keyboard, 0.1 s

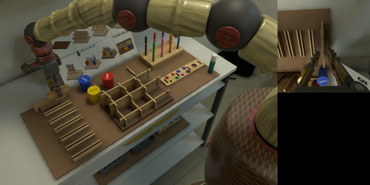R -354 752 708, 0 100 0, -61 0 79, 29. Base. Camera 1604, -1 74 68, 100 1 0

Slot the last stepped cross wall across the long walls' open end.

> x29
